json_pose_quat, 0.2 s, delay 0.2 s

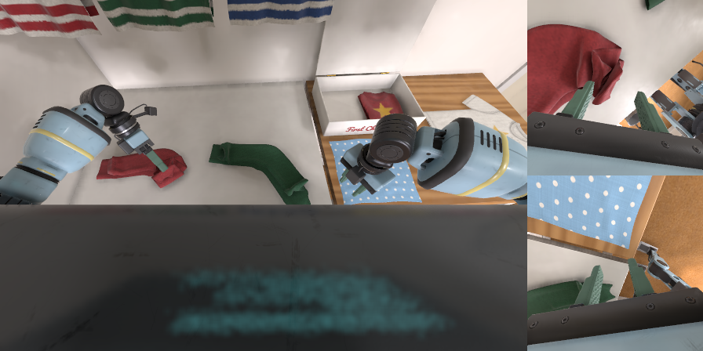R 379 -243 214, 0 0 -100, -84 -54 -1, 40. L 465 323 190, -31 -34 -89, -60 -65 46, 64. Base. Head 0 62. Camera 136 0 728, 47 0 -88, 0 -100 0
{"right": {"position": [0.379, -0.243, 0.214], "rotation": [0.003, -0.877, 0.481, -0.001], "gripper": 0.040}, "left": {"position": [0.465, 0.323, 0.190], "rotation": [0.220, 0.905, -0.355, -0.085], "gripper": 0.064}, "base": [0.000, 0.000, 0.000], "head": [0.000, 1.081]}

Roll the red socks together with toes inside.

{"left": {"position": [0.456, 0.314, 0.193], "rotation": [0.116, 0.924, -0.362, -0.042]}}
